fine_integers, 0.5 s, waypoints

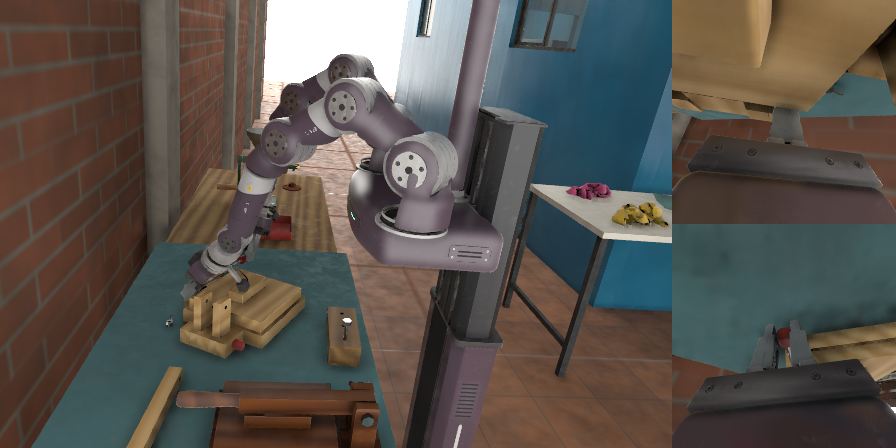R 400 -330 56, 16 30 -94, -90 44 -1, 20. L 511 -89 58, 51 -25 -82, 44 90 0, 0. Base. Camera 271 1008 683, -9 -93 -35, -99 5 10
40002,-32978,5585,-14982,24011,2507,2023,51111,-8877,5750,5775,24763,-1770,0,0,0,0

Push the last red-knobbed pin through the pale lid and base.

41140,-30699,5555,-15022,23991,2545,17,51066,-8957,5642,5756,24761,-1756,0,-7,-14,0
